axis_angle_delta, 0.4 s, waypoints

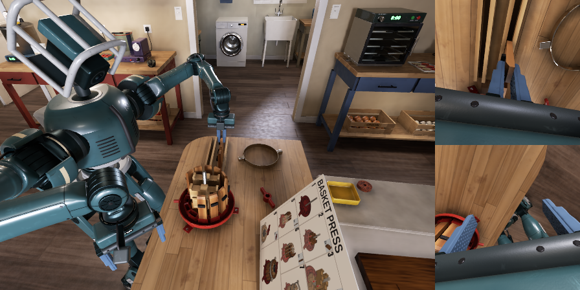R 385 -272 1003, 1 1 -100, -57 -82 -1, 106. L 371 299 930, 0 1 -100, 97 26 0, 11. Base. Camera 665 -440 1504, -31 73 -61, 93 38 -2

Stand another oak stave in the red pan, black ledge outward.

right position: 0.0 0.0 0.0
left position: -2.6 -1.3 4.1; rotation: 0.01 -0.18 0.98 2.0; gripper: 0.0
base: 0.0 0.0 0.0
